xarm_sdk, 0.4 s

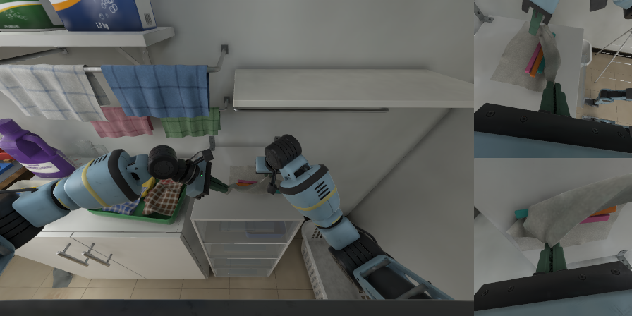R 554 -117 943, 44 0 -90, -1 100 0, 3. L 469 45 966, 13 -69 -71, -99 -3 -16, 2. Base. Head 0 43. Camera 152 0 1397, 73 0 -68, 0 -100 0
right.set_servo_cartesian([553.5, -116.8, 943.2, 179.9, 25.8, -179.7])
right.set_gripper_position(22)
left.set_servo_cartesian([468.9, 45.2, 966.4, -167.7, -43.0, -96.7])
left.set_gripper_position(15)
base.move(0.0, 0.0, 0.0)
head.move(0.0, 42.9)

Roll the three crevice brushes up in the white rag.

right.set_servo_cartesian([543.3, -129.8, 963.7, 179.8, 26.0, -178.5])
right.set_gripper_position(37)
left.set_servo_cartesian([466.1, 39.4, 966.3, -166.5, -43.1, -97.9])
left.set_gripper_position(23)
base.move(0.0, 0.1, 0.0)
head.move(-0.1, 42.9)
